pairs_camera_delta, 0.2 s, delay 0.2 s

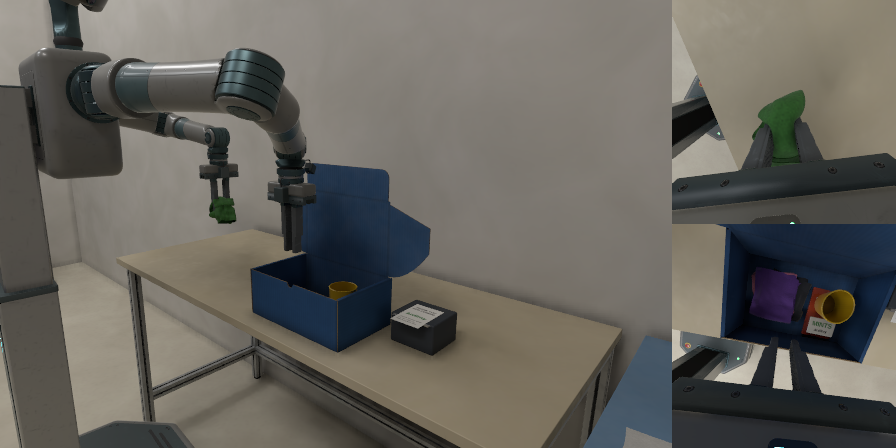R -111 59 1145, 0 97 23, 76 14 -63, 20. L -416 -50 1615, 0 98 22, 75 -14 65, 28. Base. Camera 528, 0 -97 -23

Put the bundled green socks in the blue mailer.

R: position x=+0 y=+1 z=-2 rotation rx=+0.1 ry=+0.0 rz=+0.0 | L: position x=+0 y=+0 z=-2 rotation rx=+0.1 ry=+0.0 rz=+0.0 grip=-1 | base forward=-6 left=-9 turn_left=+0.3
